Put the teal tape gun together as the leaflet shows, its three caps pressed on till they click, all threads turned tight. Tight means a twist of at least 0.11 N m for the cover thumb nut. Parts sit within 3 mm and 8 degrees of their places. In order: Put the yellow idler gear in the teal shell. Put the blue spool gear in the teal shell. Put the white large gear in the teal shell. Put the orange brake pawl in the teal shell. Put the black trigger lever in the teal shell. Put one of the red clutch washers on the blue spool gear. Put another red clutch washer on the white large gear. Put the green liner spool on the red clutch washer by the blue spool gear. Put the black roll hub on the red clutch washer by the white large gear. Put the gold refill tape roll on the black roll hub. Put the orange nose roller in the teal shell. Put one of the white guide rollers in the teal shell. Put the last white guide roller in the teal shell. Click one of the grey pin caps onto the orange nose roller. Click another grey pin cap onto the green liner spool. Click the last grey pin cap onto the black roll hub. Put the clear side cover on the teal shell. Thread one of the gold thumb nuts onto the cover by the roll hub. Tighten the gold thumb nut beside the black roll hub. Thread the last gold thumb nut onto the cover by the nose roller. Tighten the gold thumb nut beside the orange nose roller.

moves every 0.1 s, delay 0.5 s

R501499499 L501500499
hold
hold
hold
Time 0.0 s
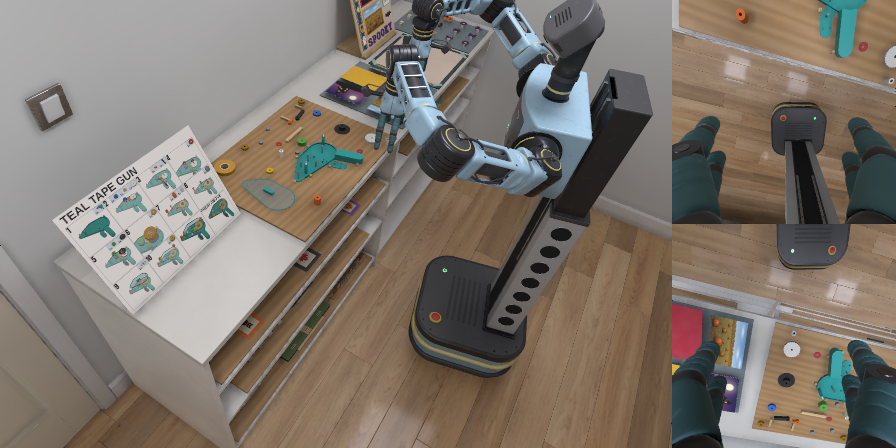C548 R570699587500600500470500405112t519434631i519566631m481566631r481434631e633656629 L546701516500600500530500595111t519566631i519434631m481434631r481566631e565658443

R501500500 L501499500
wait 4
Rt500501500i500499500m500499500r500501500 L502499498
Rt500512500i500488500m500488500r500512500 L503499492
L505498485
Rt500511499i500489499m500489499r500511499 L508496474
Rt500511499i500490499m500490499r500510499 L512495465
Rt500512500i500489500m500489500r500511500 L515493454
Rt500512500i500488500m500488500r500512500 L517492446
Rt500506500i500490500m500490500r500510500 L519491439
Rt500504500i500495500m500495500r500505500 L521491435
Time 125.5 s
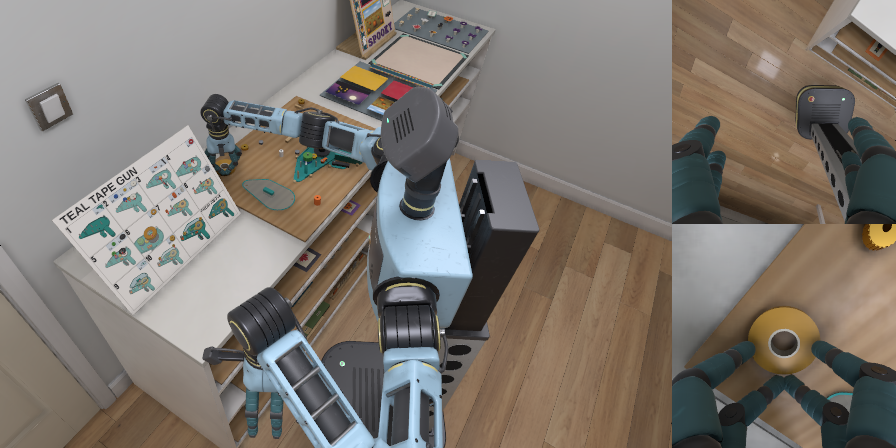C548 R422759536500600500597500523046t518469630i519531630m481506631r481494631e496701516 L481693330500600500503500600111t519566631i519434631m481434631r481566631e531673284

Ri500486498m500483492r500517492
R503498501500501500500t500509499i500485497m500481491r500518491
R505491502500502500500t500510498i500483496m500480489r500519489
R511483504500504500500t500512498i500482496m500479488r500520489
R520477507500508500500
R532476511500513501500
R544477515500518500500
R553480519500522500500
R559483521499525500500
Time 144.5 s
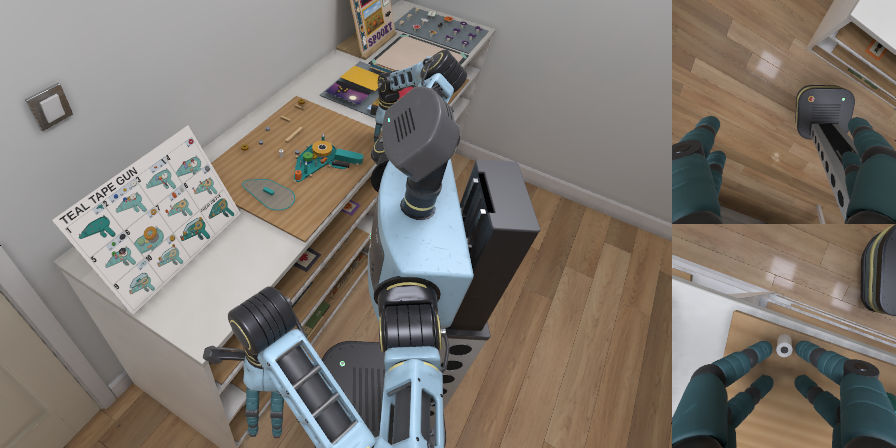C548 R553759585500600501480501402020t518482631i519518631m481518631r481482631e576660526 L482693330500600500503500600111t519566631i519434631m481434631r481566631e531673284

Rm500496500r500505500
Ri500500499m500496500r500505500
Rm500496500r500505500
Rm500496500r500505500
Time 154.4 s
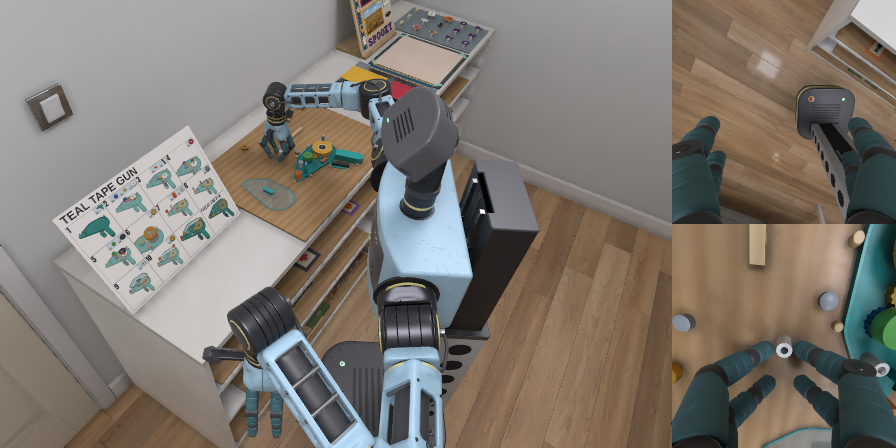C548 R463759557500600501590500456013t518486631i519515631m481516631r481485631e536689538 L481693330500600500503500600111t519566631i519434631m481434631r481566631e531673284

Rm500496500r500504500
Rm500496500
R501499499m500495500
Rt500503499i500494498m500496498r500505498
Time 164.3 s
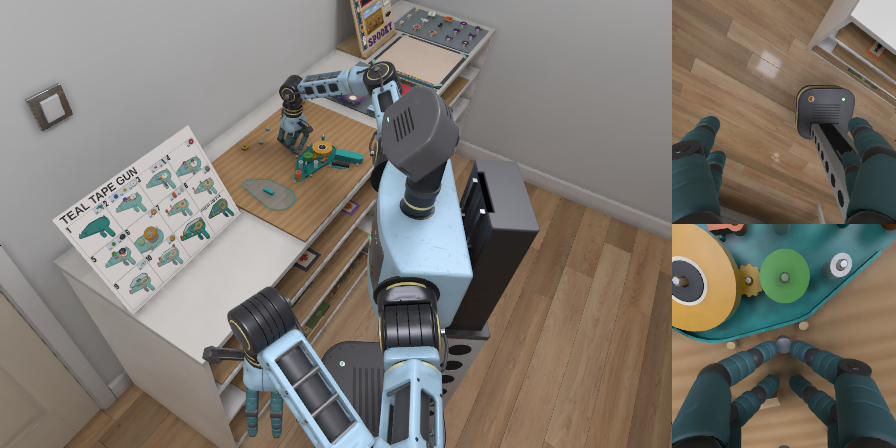C548 R476760569500600500427500431010t519487631i519513631m481513631r481488631e540677538 L481693330500600500503500600111t519566631i519434631m481434631r481566631e531673284

hold
Rt500505498i500492497m500492496r500508496
Rt500505498i500491496m500491496r500509496
Rt500506497i500490495m500490495r500510495
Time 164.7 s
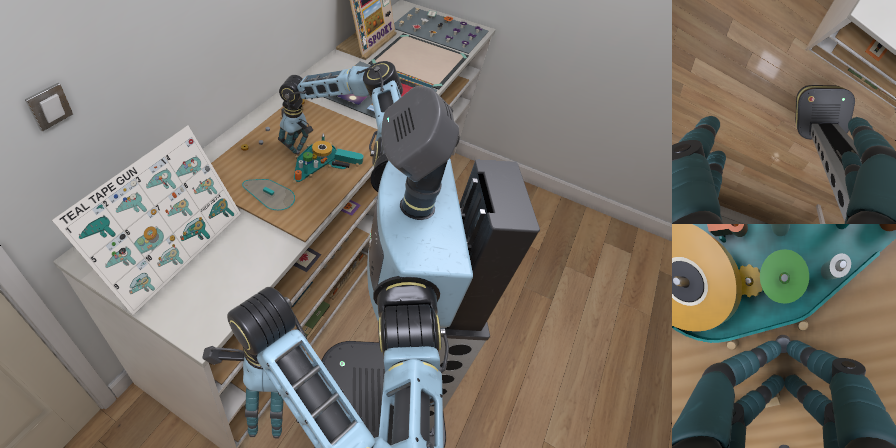C548 R476760569500600500427500431005t519489631i519510632m481507631r481493631e540677538 L481693330500600500503500600111t519566631i519434631m481434631r481566631e531673284

Rt500507497i500489495m500489495r500511495
Rt500508497i500488494m500488494r500512494
Rt500509496i500487493m500487493r500513493
R501496499501499500500
R501490497500497500500
R501483491500493500500
R502478483500488500500
R502477473500480500500
R503479463500473500500
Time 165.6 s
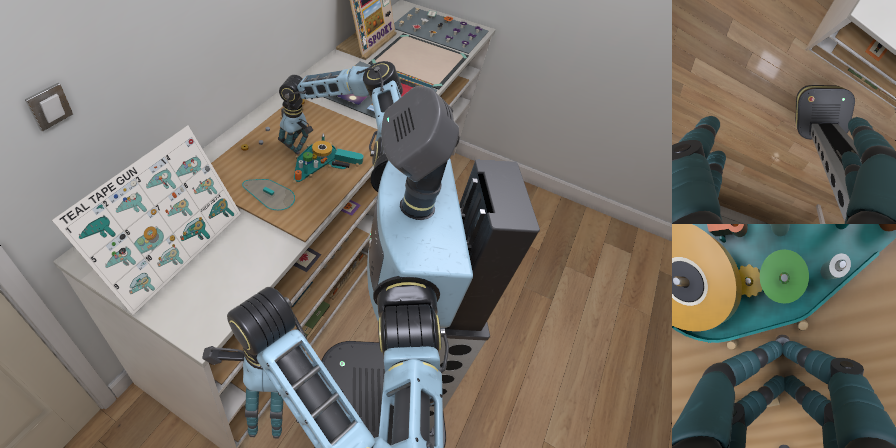C548 R476760569500600500427500431000t519491630i519506630m481506630r481495630e540677538 L481693330500600500503500600111t519566631i519434631m481434631r481566631e531673284

R504483455500467500500
R504487450500463500500
R504491449499462500500
R504495451499463499500
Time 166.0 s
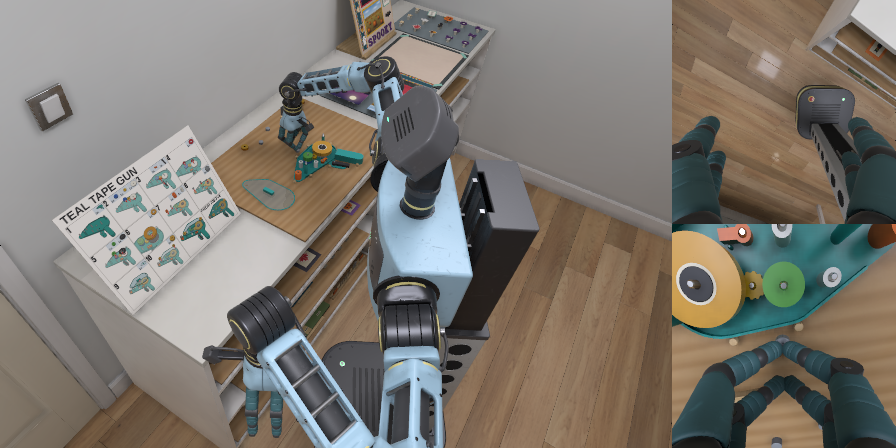C548 R476755566500600501434501425000t519491630i519506630m481506630r481495630e541669537 L481693330500600500503500600111t519566631i519434631m481434631r481566631e531673284

R503498456499466500500
R502501462499471500500
R502502471499478500500
R501504479500485500500
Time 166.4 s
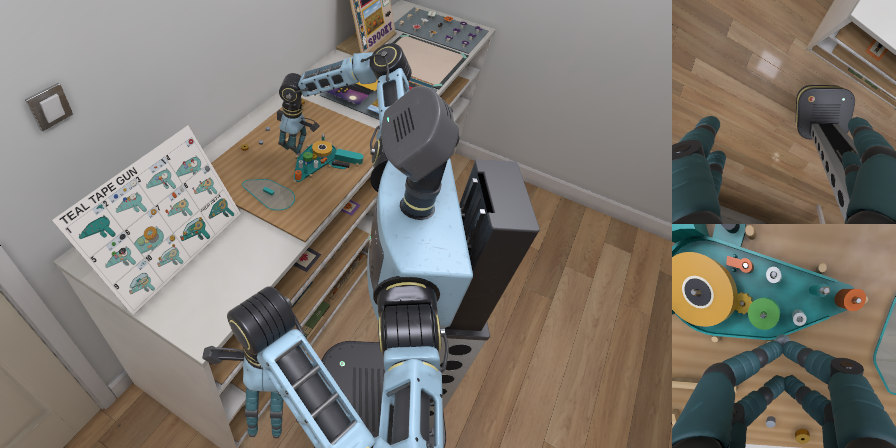C548 R476749551500600501466501406000t519491630i519506630m481506630r481495630e544660534 L481693330500600500503500600111t519566631i519434631m481434631r481566631e531673284

R501504487500491500500
hold
R501501497499498500500
hold
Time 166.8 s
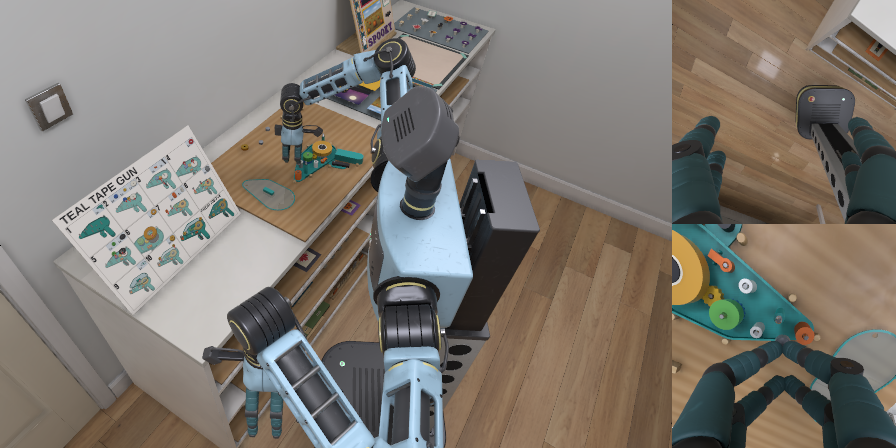C548 R477749537500600501504501400000t519491630i519506630m481506630r481495630e545658534 L481693330500600500503500600111t519566631i519434631m481434631r481566631e531673284

hold
R501499500
hold
hold
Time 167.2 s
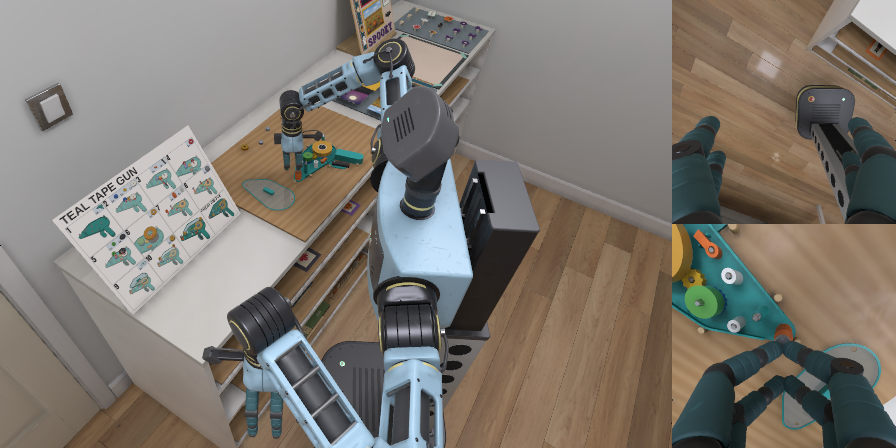C548 R477750533500600501514501401000t519491630i519506630m481506630r481495630e545659534 L481693330500600500503500600111t519566631i519434631m481434631r481566631e531673284

R500500500
R500502500
R500504500
R501505500
R501505500
hold
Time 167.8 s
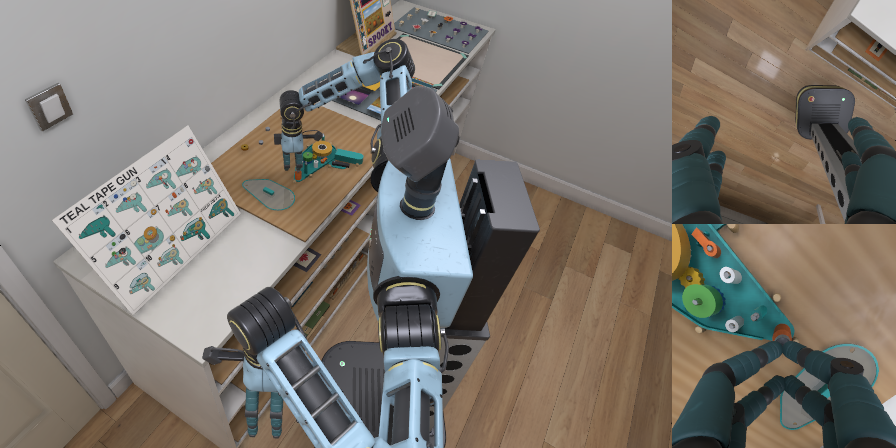C548 R477750532500600500515500401000t519491630i519506630m481506630r481495630e545659534 L481693330500600500503500600111t519566631i519434631m481434631r481566631e531673284

hold
R501500500
hold
hold
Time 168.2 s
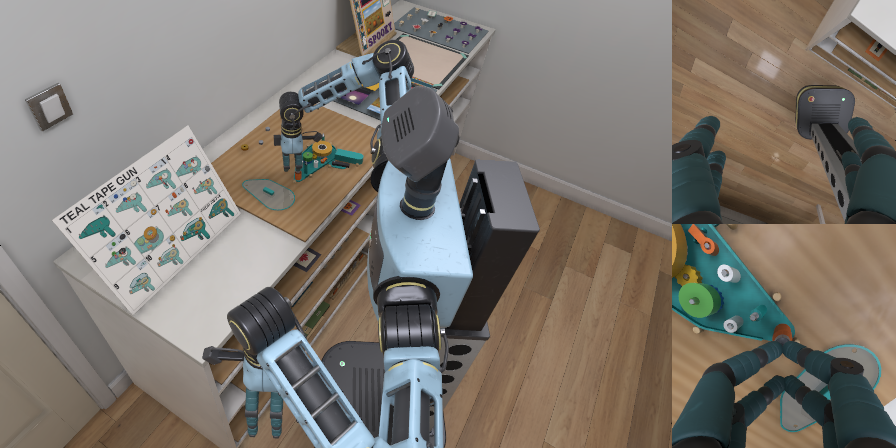C548 R477751533500600500515500401000t519491630i519506630m481506630r481495630e544660534 L481693330500600500503500600111t519566631i519434631m481434631r481566631e531673284

R501503500500500499500
R501505500
R501507500
R501509500
R501510500
R501510500
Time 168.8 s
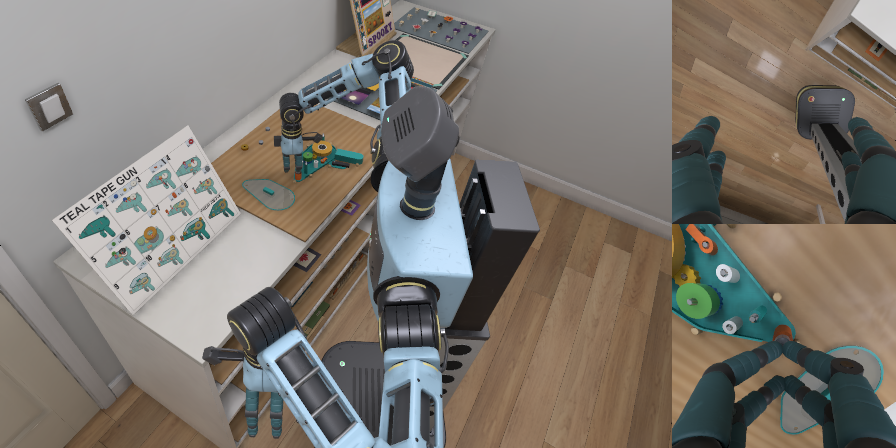C548 R477752533500600500515500401000t519491630i519506630m481506630r481495630e544660535 L481693330500600500503500600111t519566631i519434631m481434631r481566631e531673284

hold
hold
R501507501
R501503501
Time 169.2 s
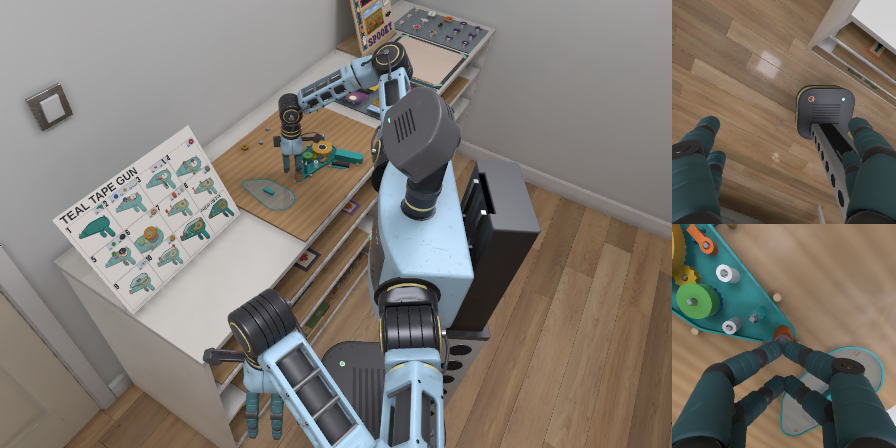C548 R477752533501600501515501401000t519491630i519506629m481506630r481495630e543661535 L482693330500600500503500600111t519566631i519434631m481434631r481566631e531673284

R501501501
R501499500
R501499500
R501499500
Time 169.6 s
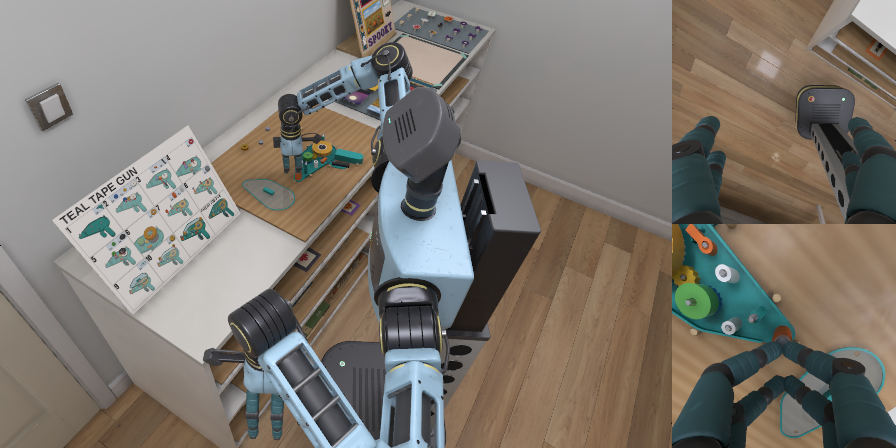C548 R477753532501600501515501401000t519491630i519506629m481506630r481495630e543662535 L482693330500600500503500600111t519566631i519434631m481434631r481566631e531673284

hold
hold
R501499500500500501500t500507497i500487494m500488494r500511494
Rt500503499i500495498m500496498r500504498
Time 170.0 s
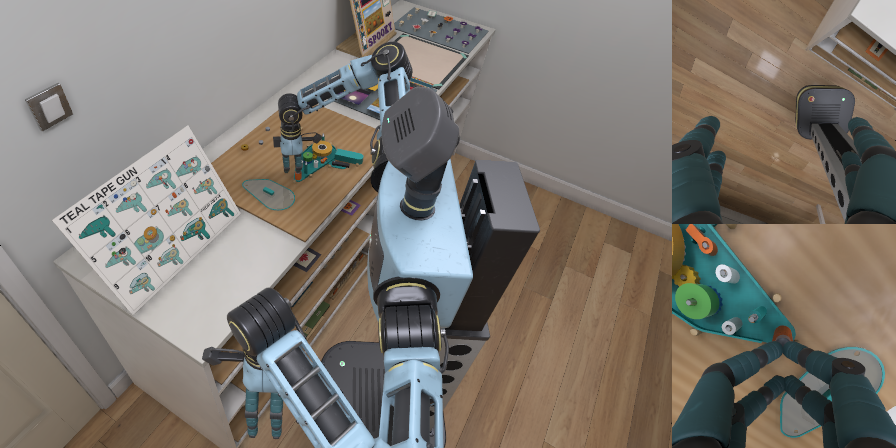C548 R477752533501600500515500401000t519492630i519507630m481506630r481495630e544661535 L481693330500600500503500600111t519566631i519434631m481434631r481566631e531673284

Rt500497501i500503501m500504501r500496501
Rt500495501i500506501m500507501r500493501
Ri500507501
Rt500496501i500505501
Rt500499500
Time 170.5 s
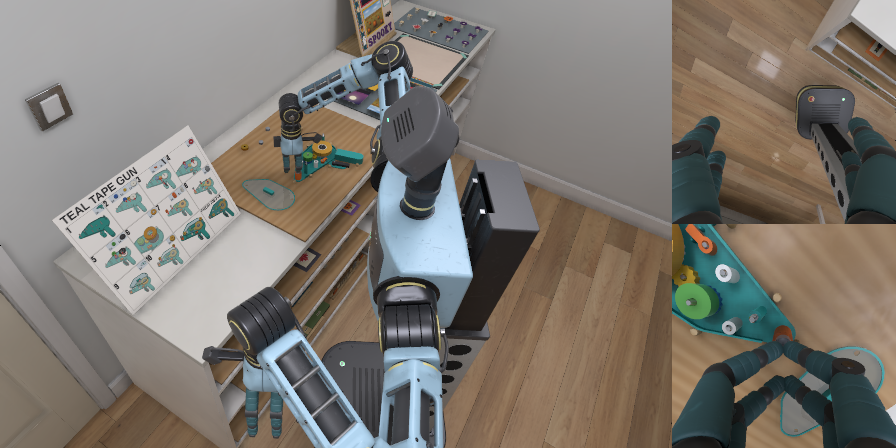C548 R477752533500600500515500401000t519492630i519507630m481506630r481494630e544661535 L481693330500600500503500600111t519566631i519434631m481434631r481566631e531673284

hold
R501495499
R501487499
R501480499
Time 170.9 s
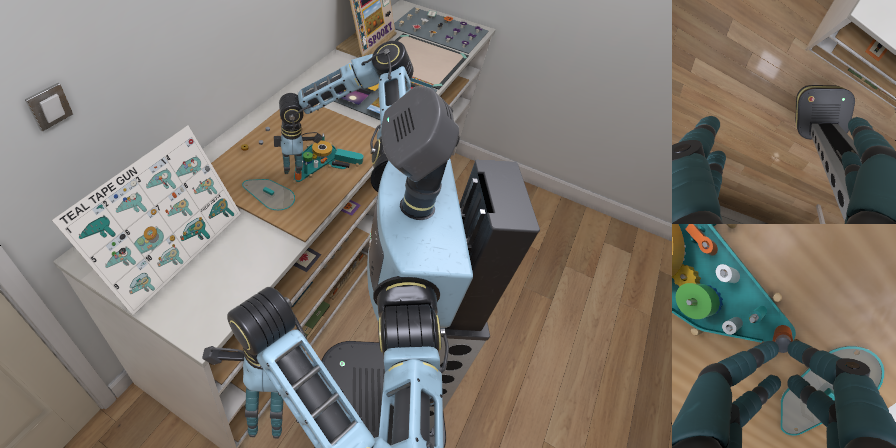C548 R477752533500600500515500401011t519486631i519513631m481513631r481488631e544660535 L481693330500600500503500600111t519566631i519434631m481434631r481566631e531673284

R501478500
R501482500
hold
hold
hold
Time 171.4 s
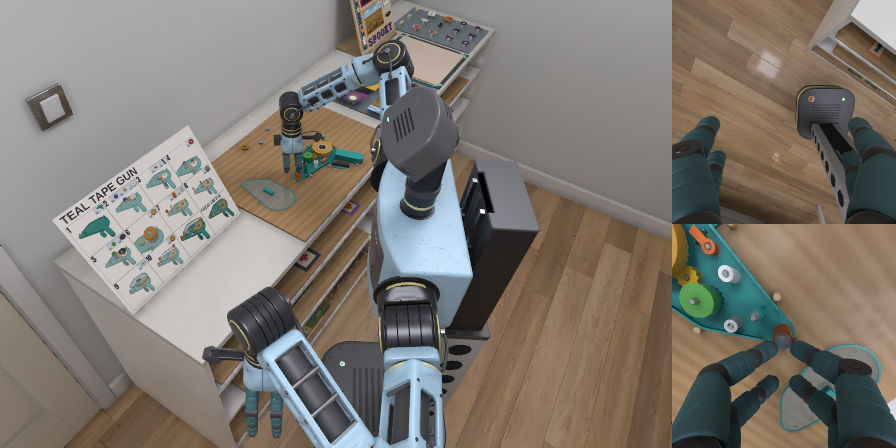C548 R477749533500600500515500401010t519487631i519513631m481513631r481487631e545659534 L481693330500600500503500600111t519566631i519434631m481434631r481566631e531673284

hold
B499497500
B497489500
B494477499
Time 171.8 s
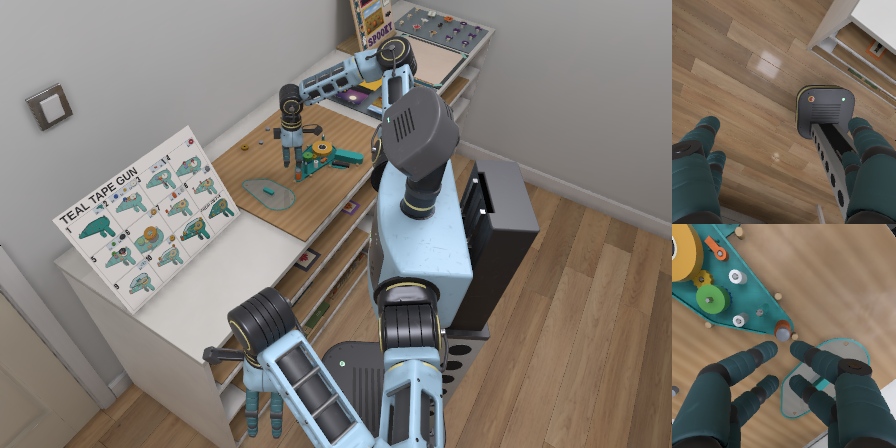C548 R477745533500600500515500401010t519487631i519513631m481513631r481487631e546657533 L481693330500600500503500600111t519566631i519434631m481434631r481566631e531673284

B490465499
B487454499
B485446499
B484441498
B483439498
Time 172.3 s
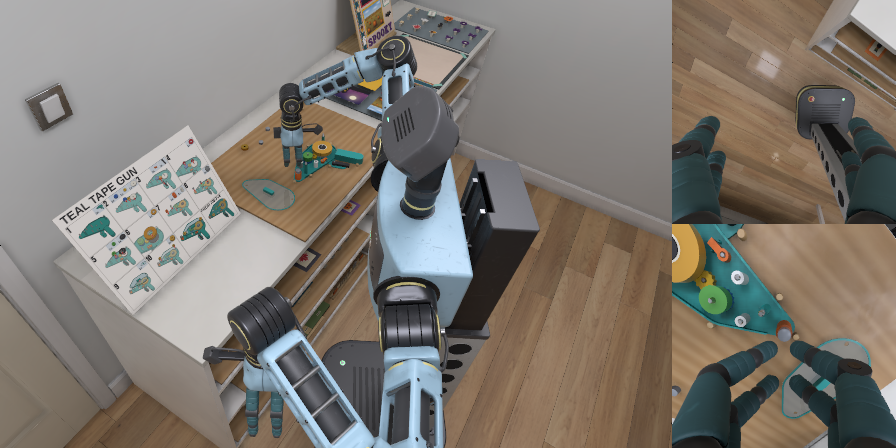C548 R477744534500600501515501401010t519487631i519513631m481513631r481487631e547657538 L482693332500600501503499600111t519566631i519434631m481434631r481566631e532673289

B483440498
B483442499
B485447499
B487455499
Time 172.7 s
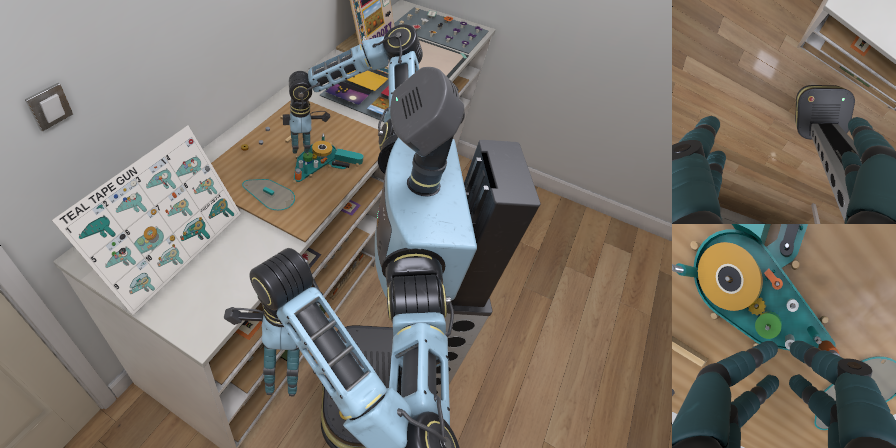C548 R485745556500600500514500401010t519487631i519513631m481513631r481487631e555657559 L488693354500600500503500600111t519566631i519434631m481434631r481566631e539673311

B490465499
B493476499
B497488499
hold
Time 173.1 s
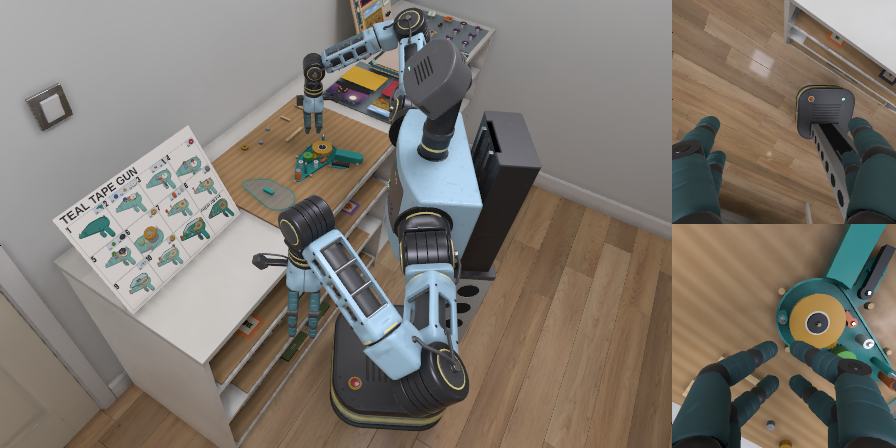C548 R493745582500600500514500401010t519487631i519513631m481513631r481487631e563657584 L496693379500600500504500600111t519566631i519434631m481434631r481566631e546673335

hold
hold
hold
hold
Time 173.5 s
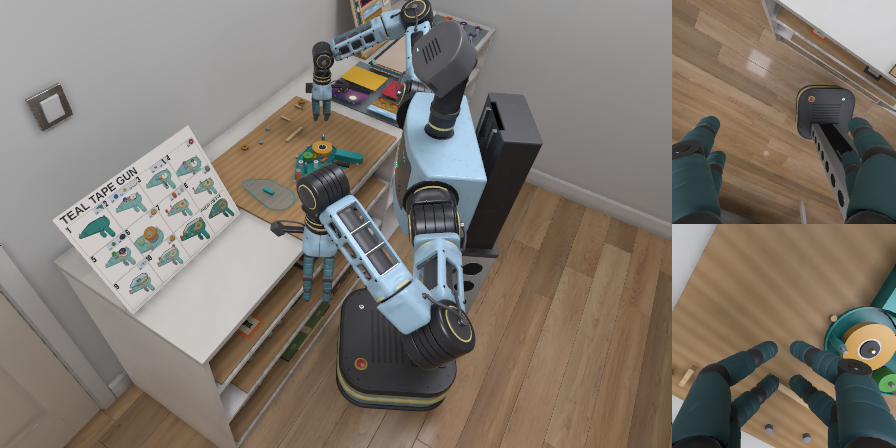C548 R498745596500600500514500401010t519487631i519513631m481513631r481487631e567657595 L500692394500600500504500600111t519566631i519434631m481434631r481566631e550673346

hold
hold
hold
R495497497500496500500
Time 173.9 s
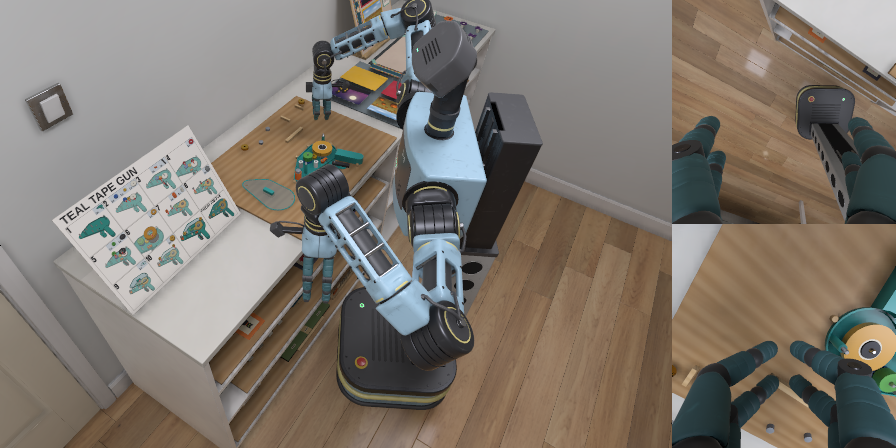C548 R498745595500600500514500401010t519487631i519513631m481513631r481487631e567657595 L500693392500600500504500600111t519566631i519434631m481434631r481566631e549673346

R489495494500492500500
R479495489500485500500
R471496485500479500500
R465497482500476500500e476544511
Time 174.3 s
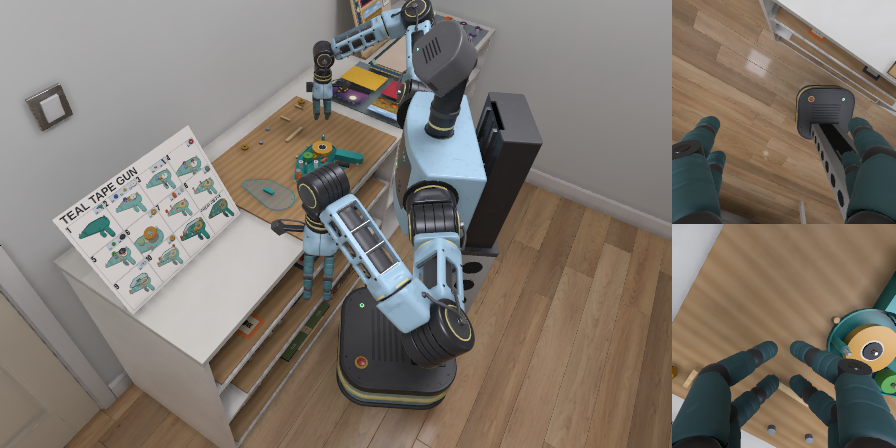C548 R498745596500600500514500401010t519487631i519513631m481513631r481487631e567657595 L500693393500600500504500600111t519566631i519434631m481434631r481566631e549673346

R465498483500476500500e472533506
R465499484500476501500e465504497
R459500481500472501500e452478486
R451501475500467501500
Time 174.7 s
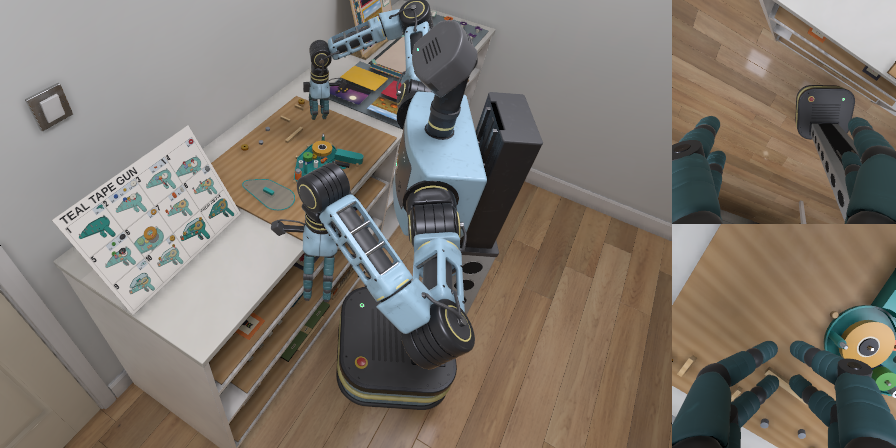C548 R493743593500600500525500403010t519487631i519513631m481513631r481487631e564663597 L500693393500600500504500600111t519566631i519434631m481434631r481566631e549673346

R444503470499463501500
R442506468499461501500
R444508469499462502500
R448510472499464502500
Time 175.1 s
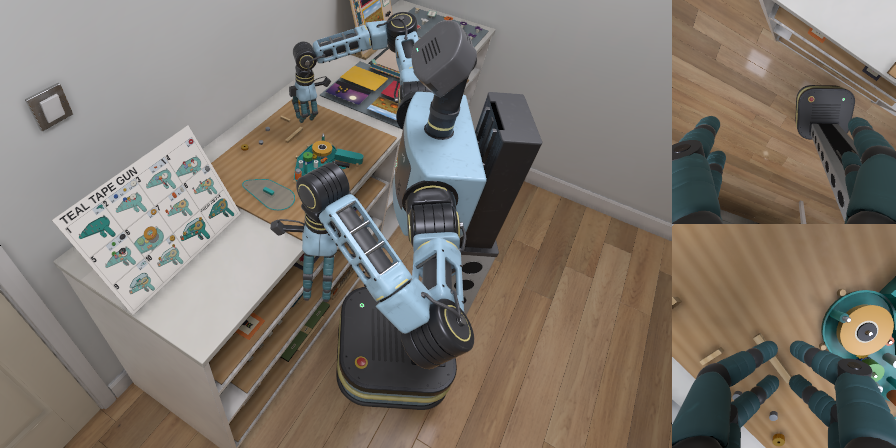C548 R481743588501600500551500414010t519487631i519513631m481513631r481487631e552667597 L500693393500600500504500600111t519566631i519434631m481434631r481566631e549673346

R455512476499469502500
R464514480500474502500
R475514486500482502500
R485513491500489502500
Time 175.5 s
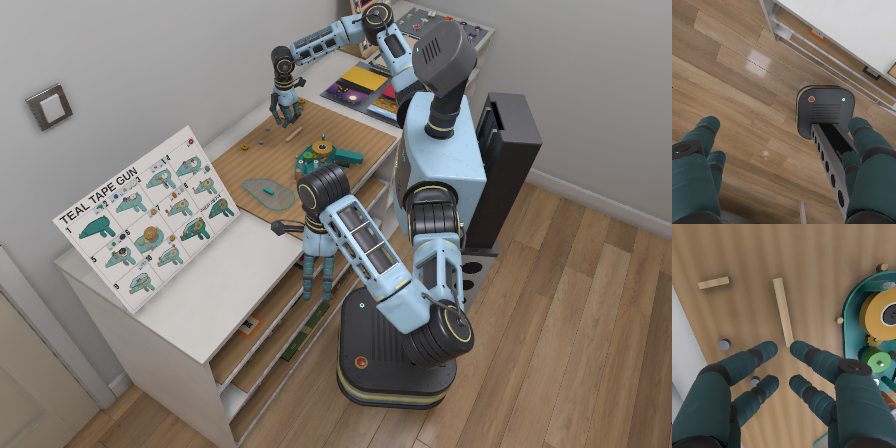C548 R463744580502600501581499442010t519487631i519513631m481513631r481487631e531661588 L500693393500600500504500600111t519566631i519434631m481434631r481566631e549673346

R492509496
R497504498500498501500
hold
hold
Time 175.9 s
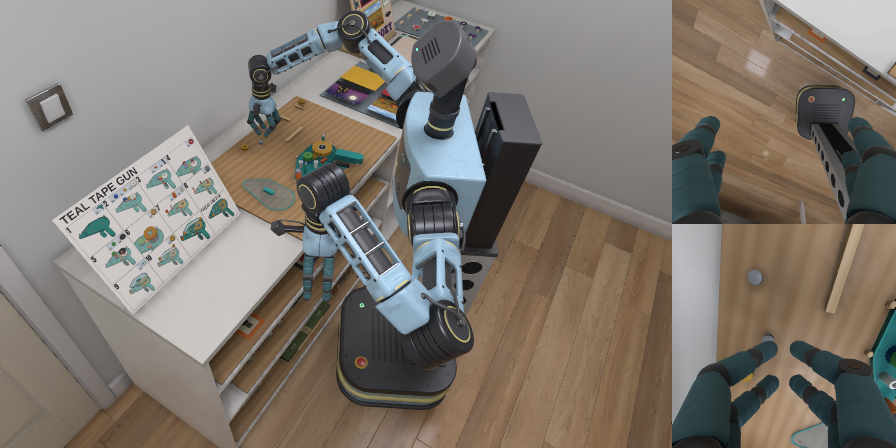C548 R449749572501600500596499473010t519487631i519513631m481513631r481487631e518665579 L500693393500600500504500600111t519566631i519434631m481434631r481566631e549673346

hold
R501507502
R502515503e495504496
R502519503e492502492
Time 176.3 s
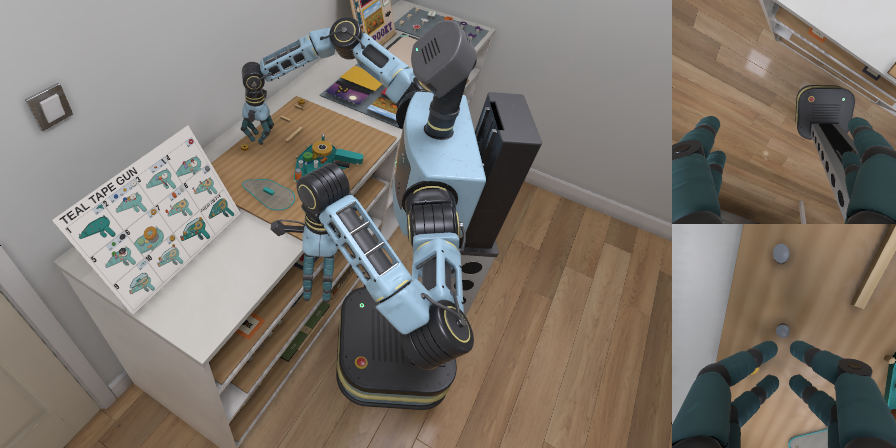C548 R446752571500600500598500480010t519487631i519513631m481513631r481487631e516666577 L500693393500600500504500600111t519566631i519434631m481434631r481566631e549673346

R502518503e491499489
R501514502e492499490
R501509501e494499492
Re496500495
hold
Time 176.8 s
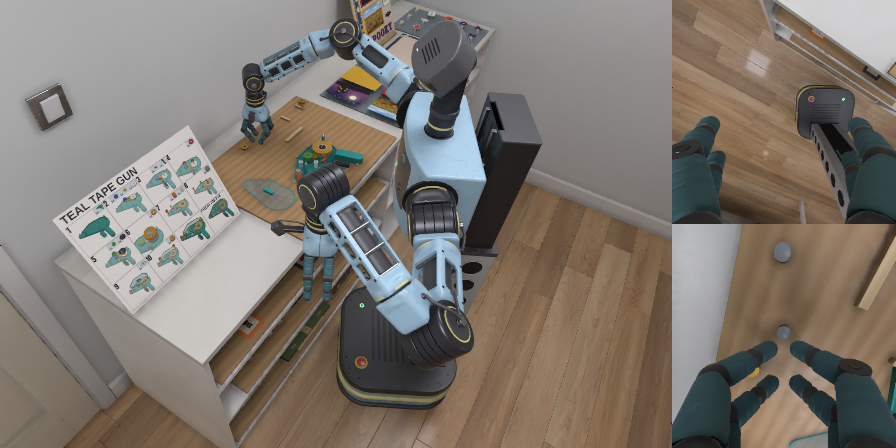C548 R446755571500600500598500479010t519487631i519513631m481513631r481487631e515667577 L500693393500600500504500600111t519566631i519434631m481434631r481566631e549673346

R501500500
Rt500504500i500495500m500496500r500504500
hold
Rt500504500i500495500m500496500r500505500
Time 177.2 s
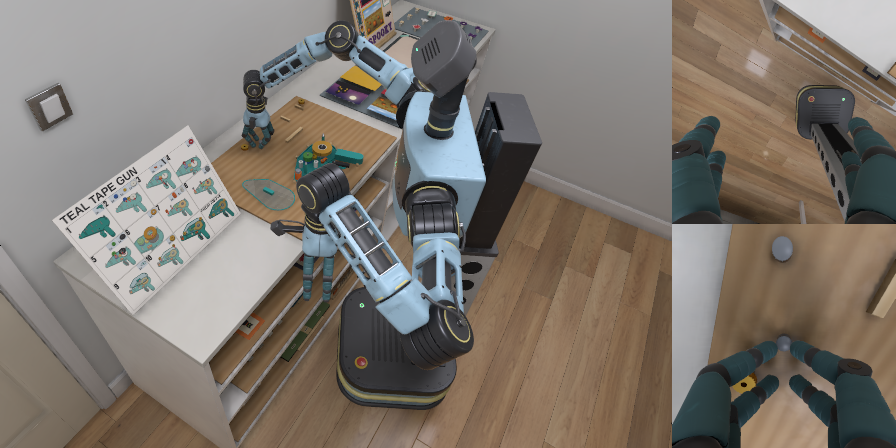C548 R446759572500600500598500479010t519487631i519513631m481513631r481487631e513666574 L500693393500600500504500600111t519566631i519434631m481434631r481566631e549673346

Rt500499500i500499500m500495500r500505500
Ri500500499r500505500
Rt500501500i500498499m500499500r500501500
Rt500505498i500491497m500495497r500505497
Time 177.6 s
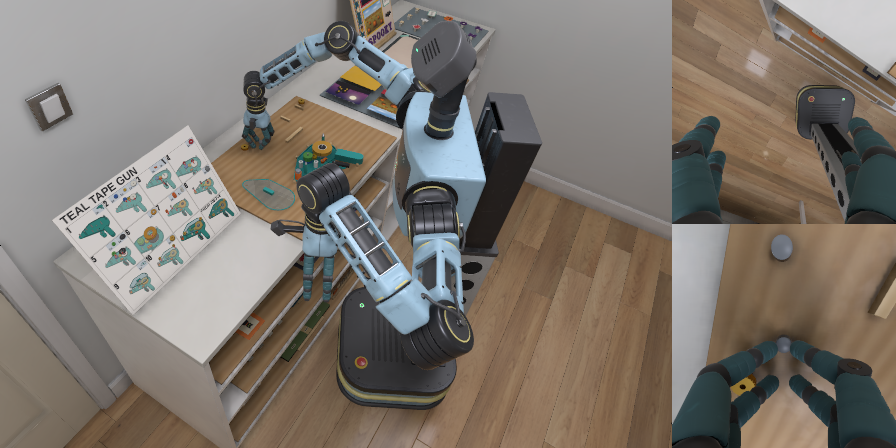C548 R446760572500600500598500480007t519489631i519511631m481511631r481489631e513666574 L500693393500600500504500600111t519566631i519434631m481434631r481566631e549673346

Rt500508497i500488495m500491495r500509495
Rt500505498i500491496m500492496r500508496
Rt500505498i500491496m500492496r500508496
Rt500506498i500490496m500491496r500509496
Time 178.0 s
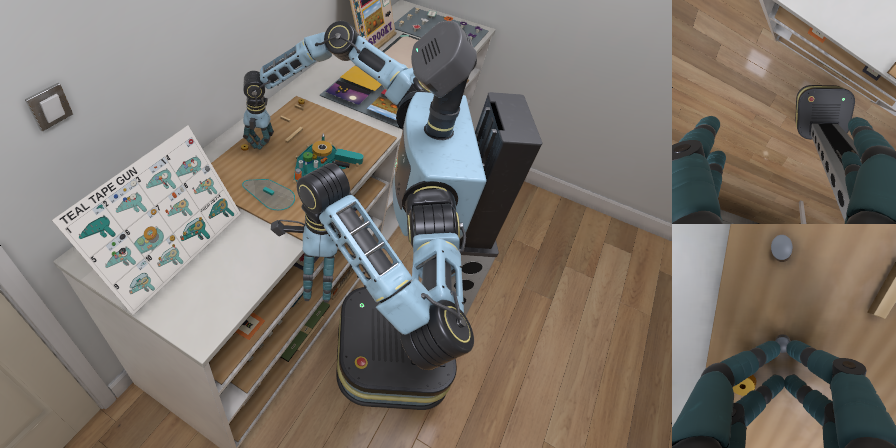C548 R446760572500600500598500480005t519489631i519510631m481507631r481493631e513666574 L500693393500600500504500600111t519566631i519434631m481434631r481566631e549673346

Rt500507497i500489495m500490495r500510495
Rt500508497i500488494m500488494r500512494
Rt500509496i500487493m500487493r500513493
Ri500486493m500486493r500514493
R502496500
R503489499499501500500
R508481497499504500500
R516474493500508500500
R528472487500513500500
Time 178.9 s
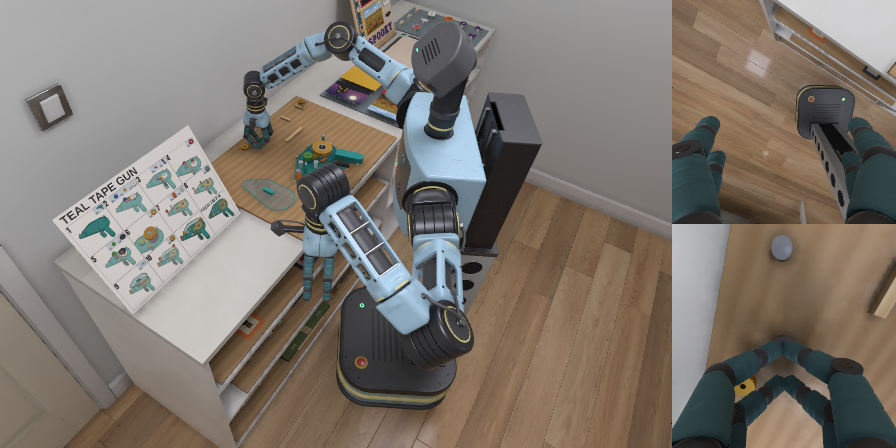C548 R446760572500600500598500480000t519491630i519506630m481506630r481495630e513666574 L500693393500600500504500600111t519566631i519434631m481434631r481566631e549673346

R539472481500519500500e530471515
R548476477500524500500e534473517
R554482474500527499500e536475515
R556488473499528499500e535482515
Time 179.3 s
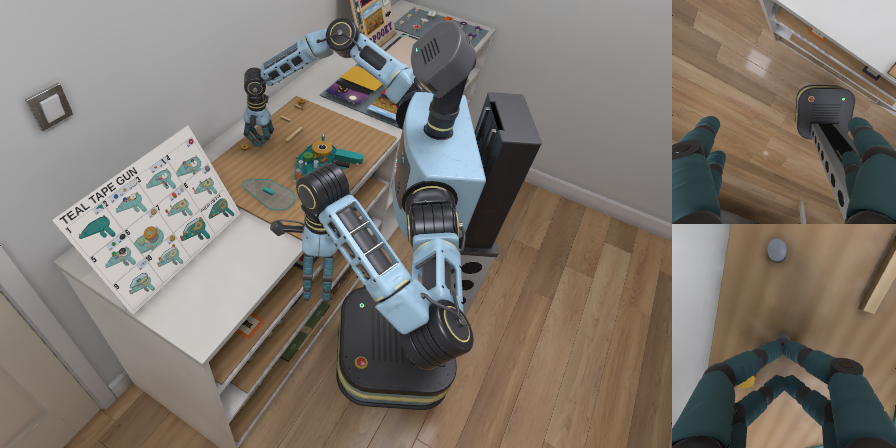C548 R448755571500600500597500476000t519491630i519506630m481506630r481495630e515662575 L500693393500600500504500600111t519566631i519434631m481434631r481566631e549673346

R555492473499527499500e532486512
R549496475499525499500e526488508
R542499479500522499500e519488503
R533502484500517499500e512490500
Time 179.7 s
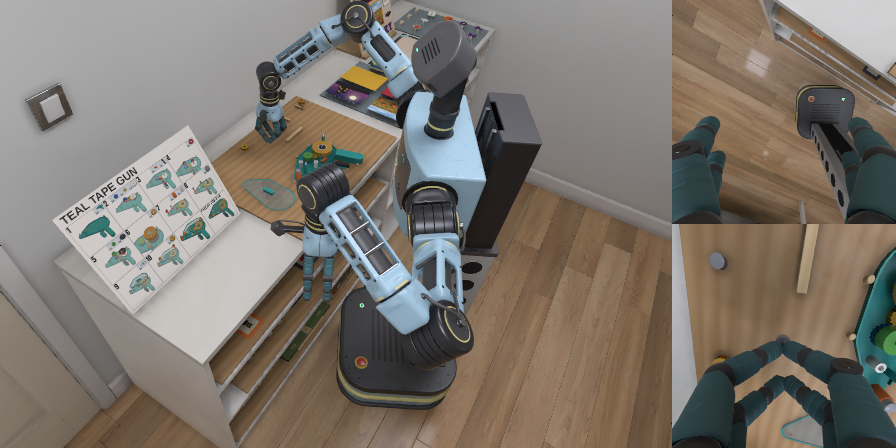C548 R462746564499600500588501453000t519491630i519506630m481506630r481495630e526652580 L500693393500600500504500600111t519566631i519434631m481434631r481566631e549673346

R524504489500512499500
R516504493499507499500
hold
R504501499
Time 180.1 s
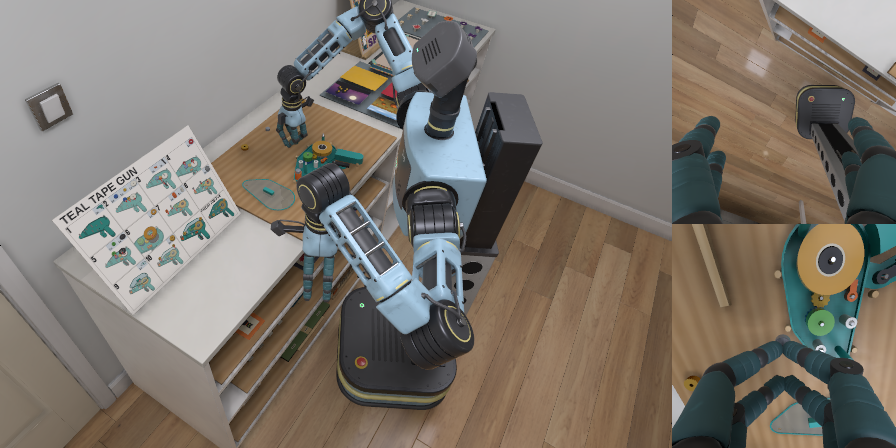C548 R478745555499600500571501429000t519491630i519506630m481506630r481495630e536647583 L500693393500600500504500600111t519566631i519434631m481434631r481566631e549673346

hold
hold
hold
R501502500501500500500
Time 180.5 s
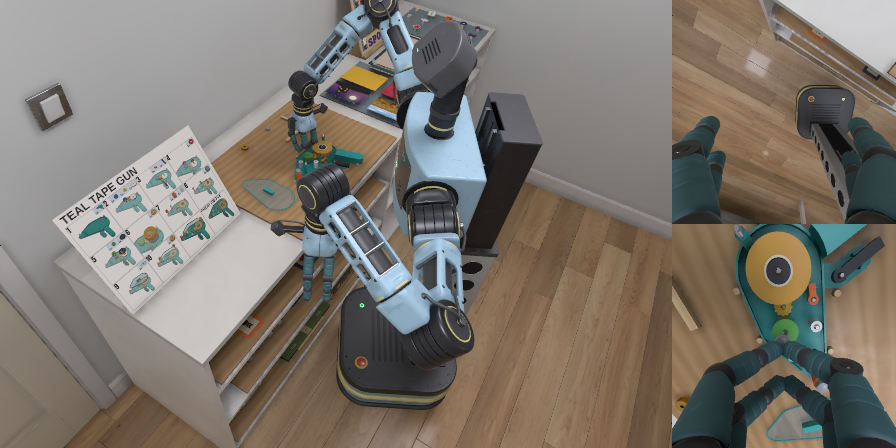C548 R485746552500600500562500422000t519491630i519506630m481506630r481495630e538645583 L500693393500600500504500600111t519566631i519434631m481434631r481566631e549673346

R501504500
R501505500
R501505500
R501505500
R501506500
R500506500
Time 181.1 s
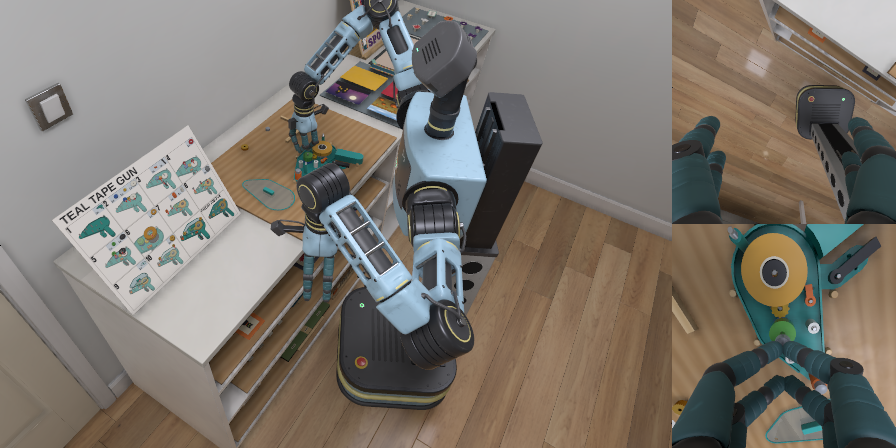C548 R485747552500600500562500422000t519491630i519506630m481506630r481495630e538645583 L500693393500600500504500600111t519566631i519434631m481434631r481566631e549673346

R500506500
R501505501
R501505501
R501505501
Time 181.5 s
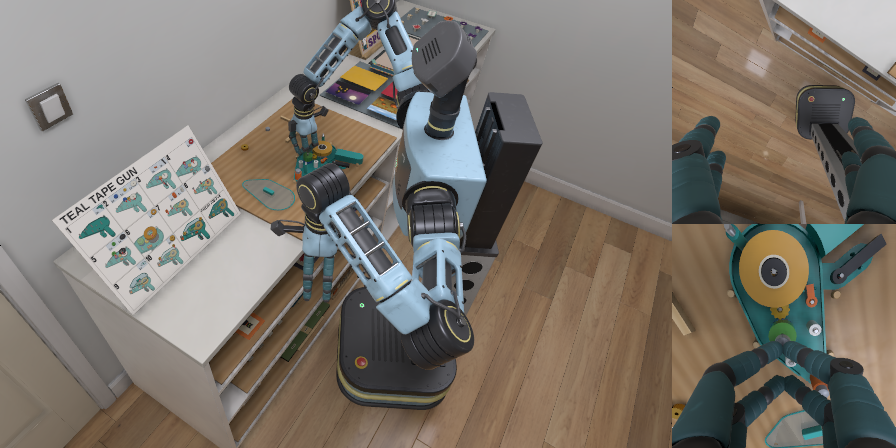C548 R485748552500600500562500422000t519491630i519506630m481506630r481495630e536646582 L500693393500600500504500600111t519566631i519434631m481434631r481566631e549673346

R501505500
R501504500
hold
hold
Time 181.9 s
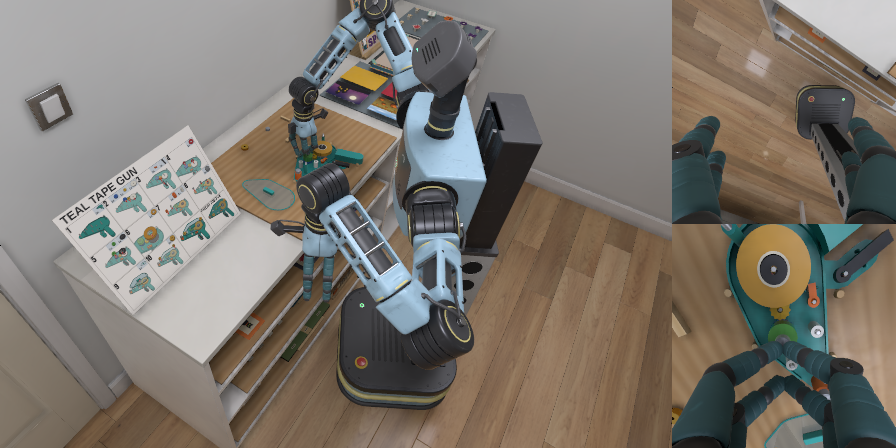C548 R485751552500600500562500422000t519491630i519506630m481506630r481495630e535646582 L500693393500600500504500600111t519566631i519434631m481434631r481566631e549673346

R501500500
hold
hold
hold
